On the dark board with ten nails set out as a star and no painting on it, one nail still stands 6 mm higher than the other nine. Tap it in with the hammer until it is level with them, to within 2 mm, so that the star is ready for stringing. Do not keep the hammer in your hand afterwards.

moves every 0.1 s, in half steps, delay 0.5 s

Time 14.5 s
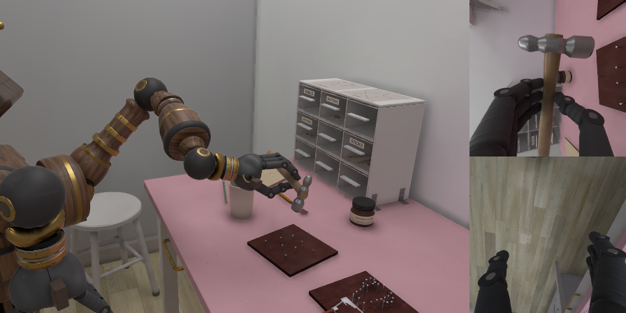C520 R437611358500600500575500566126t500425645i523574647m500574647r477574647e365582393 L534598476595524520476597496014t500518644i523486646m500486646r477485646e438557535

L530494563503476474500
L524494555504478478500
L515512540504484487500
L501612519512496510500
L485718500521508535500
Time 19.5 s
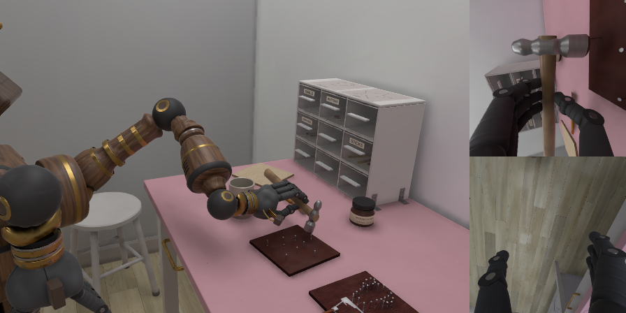C520 R438611358500600500575500566126t500425645i523574647m500574647r477574647e365582394 L544625494587519545475596509014t500518644i523480647m500486646r477489645e452571530

L521348498480494482500
L492316479477500481500
L464414460485516495500
L466490453491526508500
L465502448493528510500
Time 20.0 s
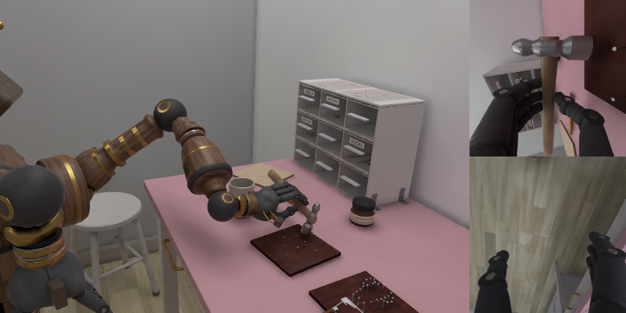C520 R438611358500600500575500566126t500425645i523574647m500574647r477574647e365581394 L544627493587519545474596509013t500518644i523486646m500487646r477487646e452572530

L459492448494526507500
L461486455494522505500
L478494475497512503500
L495502494498504501500
hold
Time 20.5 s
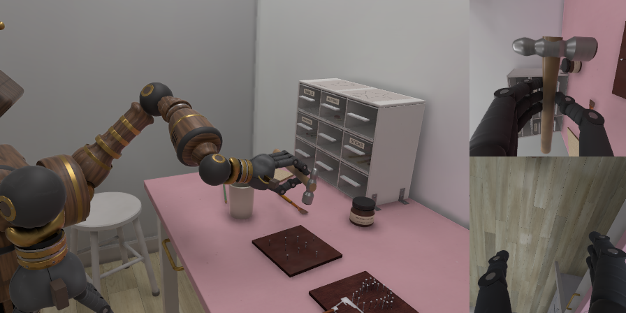C520 R438611358500600500575500566126t500425645i523574647m500574647r477574647e365581394 L541599484592520533480598496013t500518644i523486646m500487646r477487646e442560532

hold
L498496501500500500500
hold
L500498500
L492494500497500503500
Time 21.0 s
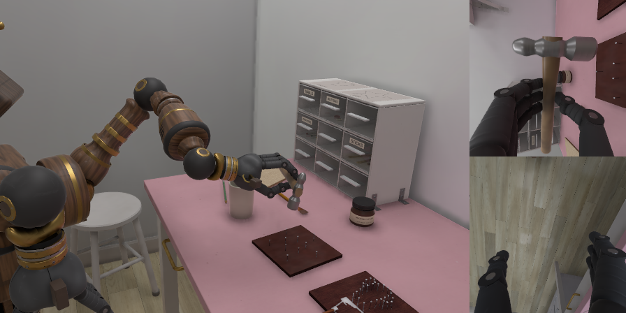C520 R437611358500600500575500566126t500425645i523574647m500574647r477574647e365582393 L534598476595524520476597496013t500518644i523486646m500487646r477487646e438557535

L484488499496500507500
L471482500495500517500
L459482498492500527500
L451486498491502531500
L449488497490504533500
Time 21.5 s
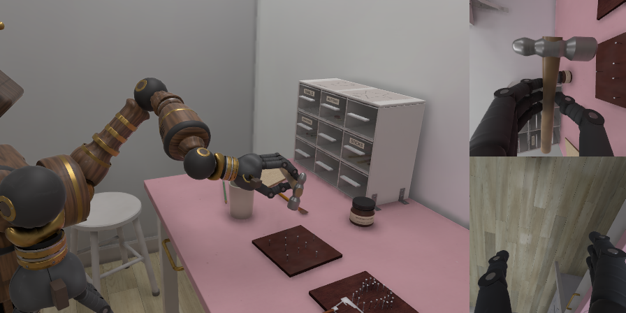C520 R437611358500600500575500566126t500425645i523574647m500574647r477574647e365582393 L534598476595524520476597496013t500518644i523486646m500487646r477487646e438557535

L448490499490504535500
L446488501490504535500
L445486503492506535500
L444484506495508538500
L442484506495508540500
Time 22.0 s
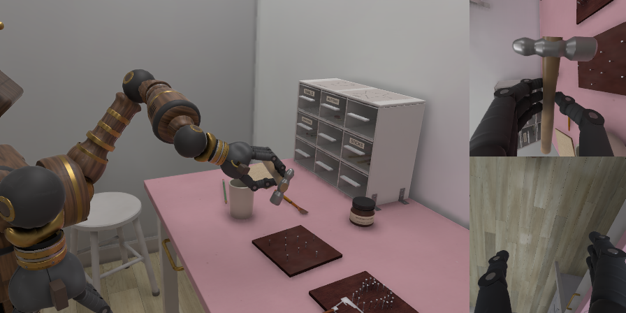C520 R437611357500600500575500566126t500425645i523574647m500574647r477574647e365582393 L524595476587546517455589491013t500518644i523486646m500487646r477487646e430552537

L441484503492510541500
L443488496488510540500
L445494488484508539500
L449500481482502541500
L453508476482494541500
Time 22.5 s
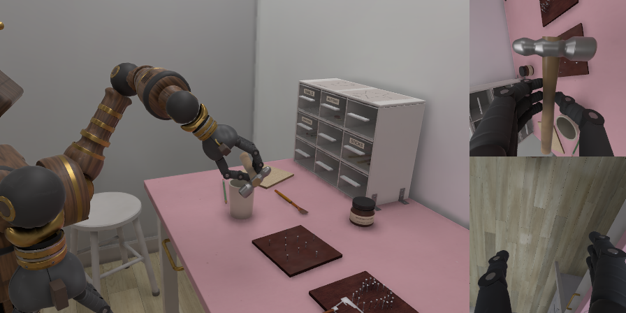C520 R437611358500600500575500566126t500425645i523574647m500574647r477574647e365582393 L508592476567574508427568489013t500518644i523486646m500487646r477487645e420548541

L460522474485486537500
L468532474489478536500
L478544477494472534500
L483554478500470529500
L487572486508472523500
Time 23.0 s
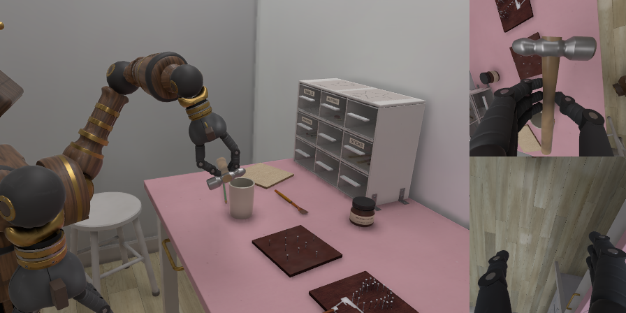C520 R437611358500600500575500566126t500425645i523574647m500574647r477574647e365582393 L492591473535594493407534487013t500518644i523486646m500487646r477487645e417547542

L494590492516476517500
L499602498512486510500
L498604499
L498580501
L498550501
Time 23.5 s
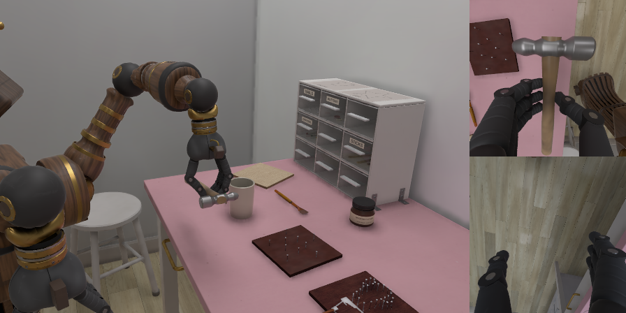C520 R437611358500600500575500566126t500425645i523574647m500574647r477574647e365582393 L485604466506600493407503463013t500518644i523486646m500487646r477487645e423547535

L498528499
L498520499
L499518502
L499518502
L500518500
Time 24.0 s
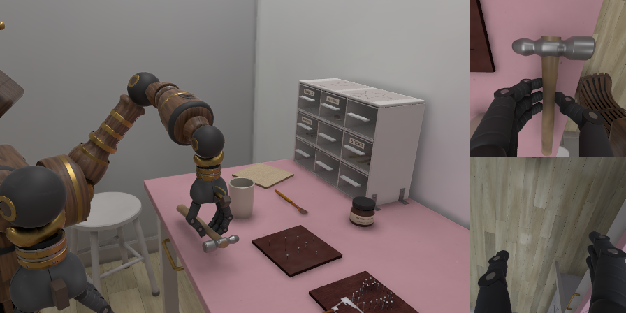C520 R437611358500600500575500566126t500425645i523574647m500574647r477574647e365582393 L484630466500600500411500455013t500518644i523486646m500487646r477487645e434553533

L498516499
L500514500
L500512500
hold
hold
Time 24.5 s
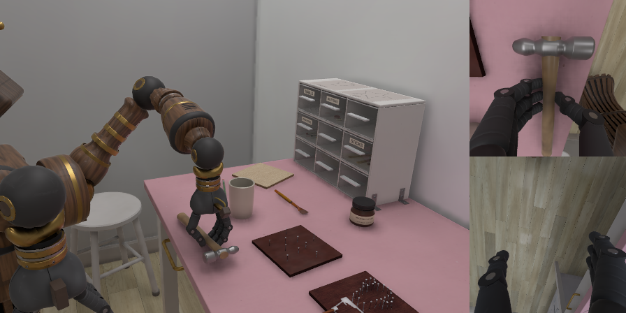C520 R437611358500600500575500566126t500425645i523574647m500574647r477574647e365582393 L484636466500600500410500455013t500518644i523486646m500487646r477487645e437556534

Li500518491m500517493
hold
L500500500t500475488i500516493m500514494r500511496
Lt500489496i500507498m500506498r500505499
Lt500501500i500499500m500499500r500499500
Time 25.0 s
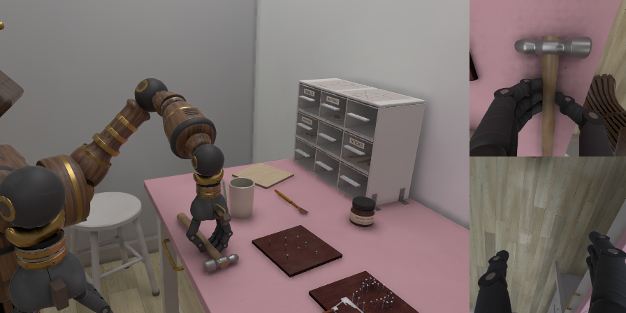C520 R437611357500600500575500566126t500425645i523574647m500574647r477574647e365582393 L484640465500600500410500455013t500518644i523485647m500487646r477487645e439558534

Lt500502500i500498500m500498500r500498500
Lt500502500i500497500m500497500r500497500
L499498502500500500500t500503500i500496500m500497500r500497500
Lm500497500r500497500
Li500496500m500496500r500497500
L498500499m500496500r500497501
Lr500497501
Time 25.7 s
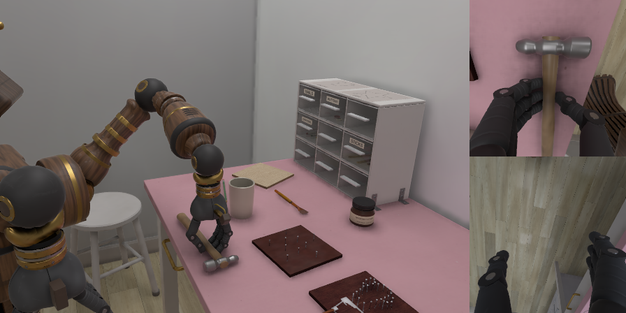C520 R437611358500600500575500566126t500425645i523574647m500574647r477574647e365582393 L484640465500600500410500455018t500520645i523484647m500485646r477485646e439558534

hold
Lr500498500
hold
hold
L500500500t500495500i500506500m500504500r500504500
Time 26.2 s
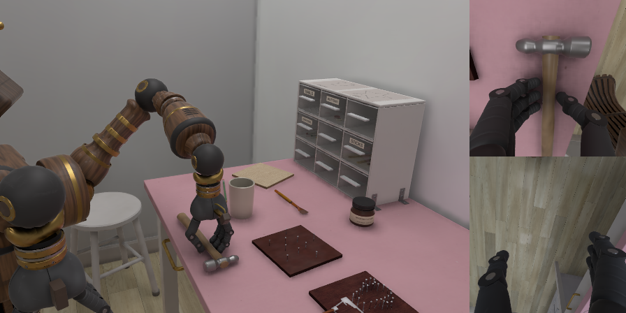C520 R437611358500600500575500566126t500425645i523574647m500574647r477574647e365582393 L484640466500600500410500455025t500523645i523479647m500480646r477481646e439558535

L500502500
Lt500495500m500504500r500504500
Lt500495500i500506500m500504500r500504500
Lt500499500i500501500m500504501r500504501
Lm500504500r500504500
Lm500501500r500505500
Lt500487496i500508498m500506498r500505498
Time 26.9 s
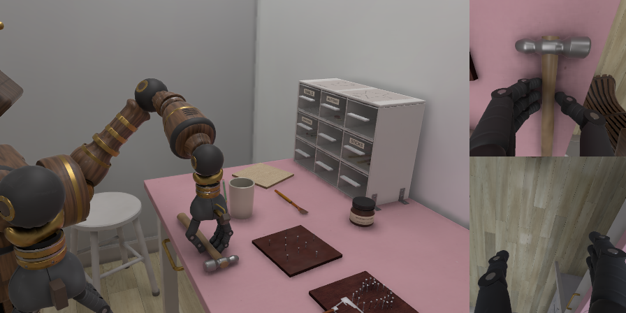C520 R437611358500600500575500566126t500425645i523574647m500574647r477574647e365582393 L484640465500600500411500455021t500520645i523482647m500482646r477482646e439558535

L500498500t500476489i500514495m500512495r500511495
L500494500t500467482i500519493m500517493r500516493
L500484500i500518492r500516493
L499474502i500518492m500517493r500517493
L499466502
L500458500
L498454499499502496500
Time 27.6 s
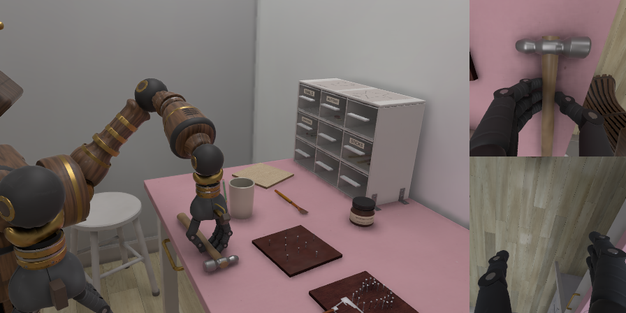C520 R437611358500600500575500566126t500425645i523574647m500574647r477574647e365582393 L484640465500600500411500455015t500519645i523484647m500485647r477486647e439558535

L500446500498506491500
L503422505496516484500
L507402510494526477500
L514400517496530472500
L522408523501530469500
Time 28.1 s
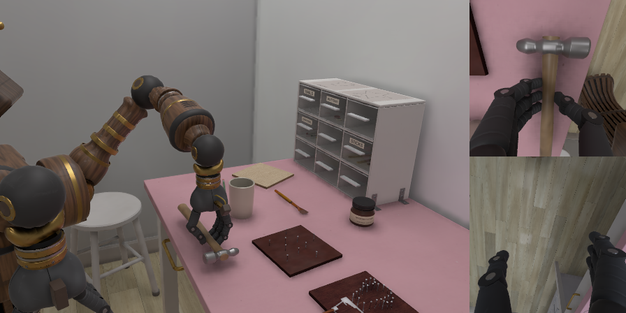C520 R437611358500600500575500566126t500425645i523574647m500574647r477574647e365582393 L484633466500600500411500455013t500517645i523485647m500486646r477486646e436555534

L534422527508524467500
L542434529511516462500
L551450525512508460500
L561466520512500460500
L570482510510492459500
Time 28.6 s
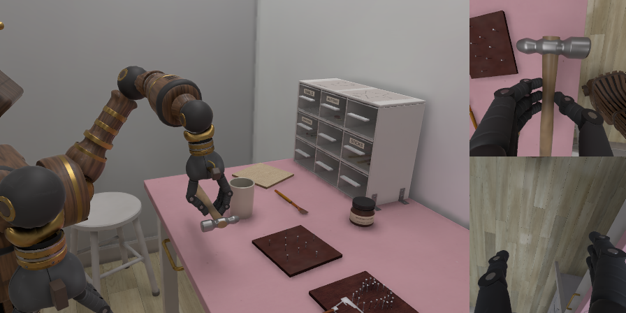C520 R437611358500600500575500566126t500425645i523574647m500574647r477574647e365582393 L486611468517598496405516472013t500517645i523485647m500486646r477486646e425549538

L572492502508490459500
L572498496506492458500
L571500494504492459500
L568500495504494459500
L567498499507498462500
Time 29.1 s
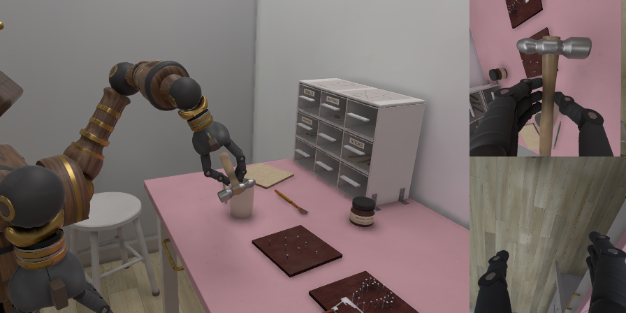C520 R437611358500600500575500566126t500425645i523574647m500574647r477574647e365582393 L500595475551586502414550488013t500517645i523485647m500486646r477486646e419547542

L564500502510498465500
L562506503511498468500
L551510503510500474500
L541512504508500479500
L526508503506500485500
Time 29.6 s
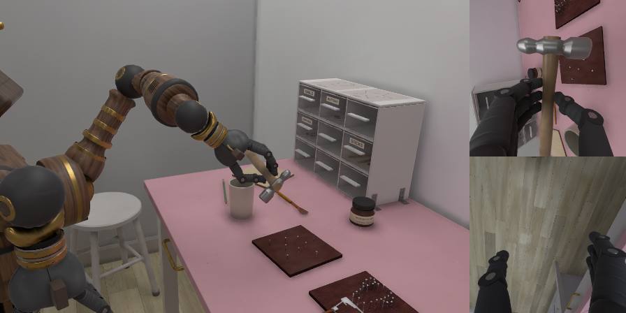C520 R437611358500600500575500566126t500425645i523574647m500574647r477574647e365582393 L521593475579560511441580486013t500517645i523485647m500486646r477486646e425549538

L514506502505500491500
hold
hold
L498498499
hold
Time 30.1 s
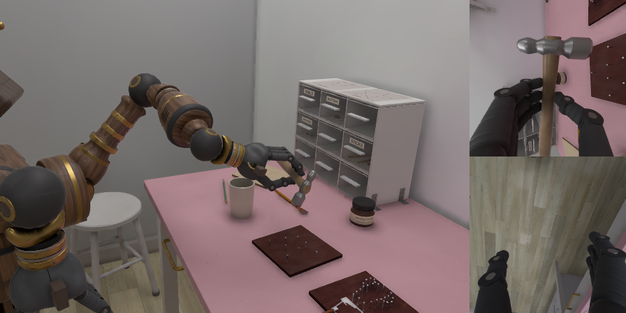C520 R437611357500600500575500566126t500425645i523574647m500574647r477574647e365582393 L537594475592536517465593495013t500517645i523485647m500486646r477486646e435555534

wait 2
L508498521501492490500
L519500543504480478500
L525504551506476473500
L525502551507476471500
L518500545505478474500
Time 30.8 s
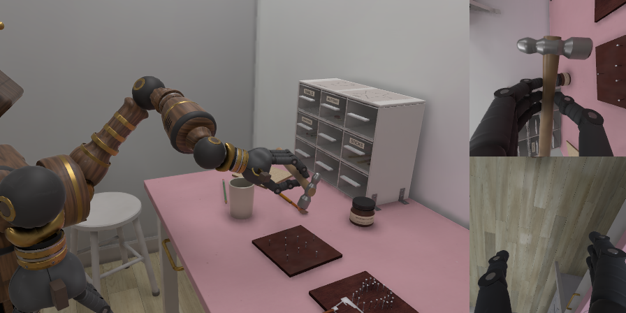C520 R437611358500600500575500566126t500425645i523574647m500574647r477574647e365582393 L539596475593532517468595497013t500517645i523485647m500486646r477486646e437556533

L513520535507484483500
L507622519516498511500
L499724504523510536500
L493616504511506520500
L488398505491494483500t500470484i500518493m500517492r500518492
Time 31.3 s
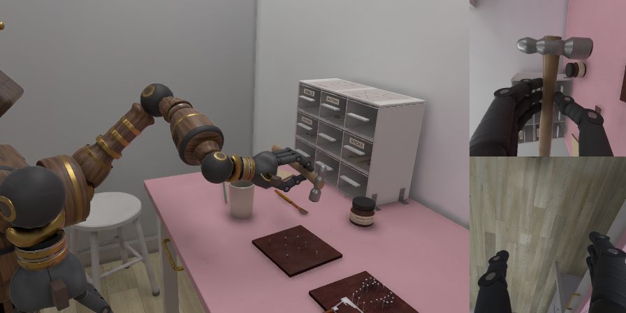C520 R437611358500600500575500566126t500425645i523574647m500574647r477574647e365582393 L544596486593513534487599498013t500517645i523485647m500486646r477486647e443562534

L487316500484490470500t500471485i500524490m500519492r500514494
L499364498488492478500i500520492m500518492r500517492
L511508497499500502500
L513670498516510530500
L502696501519512535500
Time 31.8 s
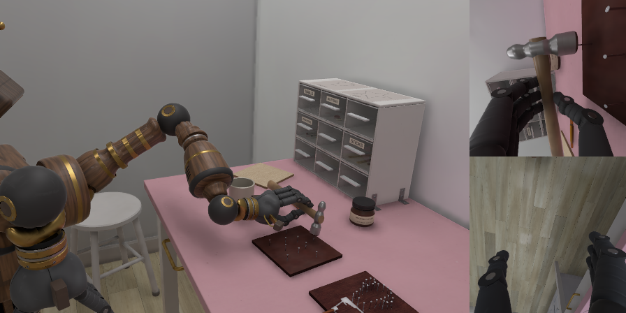C520 R438611358500600500575500566126t500425645i523574647m500574647r477574647e365582393 L546626491591515538480597510014t500516644i523479648m500485647r477489646e453575535

L488510505500500500500
L480352496485494479500i500525489r500513494
L478360477484504491500t500470484i500519492r500516493
L479430458488516513500
L486464450489522522500
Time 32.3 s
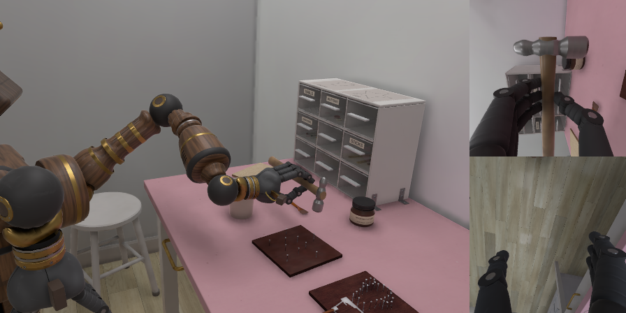C520 R437611357500600500575500566126t500425645i523574647m500574647r477574647e365582393 L546615491591512539485599506013t500517644i523484647m500486647r477487646e451572534

L486466448489522522500
L482464453491520518500
L485472466492514512500
L494488486496508507500
hold
